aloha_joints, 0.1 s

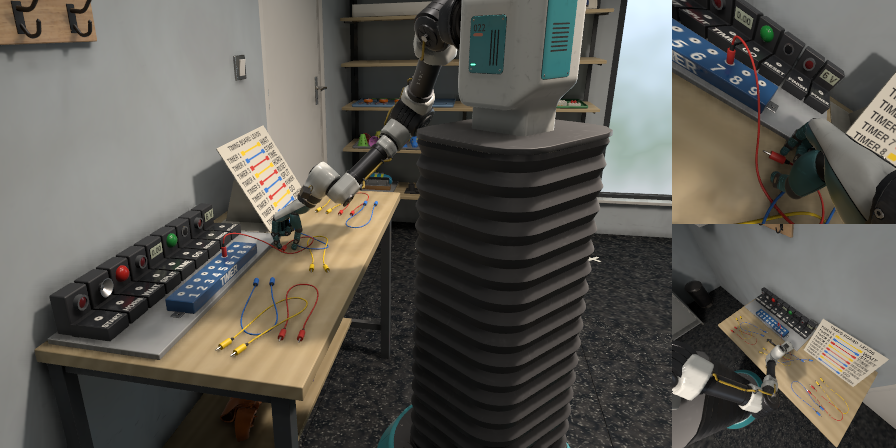R joints -31 38 86 -4 -32 84, 257 -521 735, 10 9 -99, 63 -77 0, 15, tips 15 26 125, 15 68 126, 7 43 69, -10 40 62, -22 40 56. Torso joints 426. Base. Camera 957 726 1307, -54 -77 -34, -81 58 -3
[-0.543, 0.672, 1.506, -0.075, -0.564, 1.461, 0.16, 0.015, 0.026, 0.125, 0.015, 0.068, 0.126, 0.007, 0.043, 0.069, -0.010, 0.040, 0.062, -0.022, 0.040, 0.056, 0.426, 0.000, 0.000, 0.000]

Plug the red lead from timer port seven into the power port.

[-0.577, 0.711, 1.555, -0.064, -0.588, 1.495, 0.15, 0.015, 0.026, 0.125, 0.015, 0.067, 0.125, 0.007, 0.043, 0.071, -0.010, 0.040, 0.065, -0.022, 0.040, 0.057, 0.426, 0.000, 0.000, 0.000]
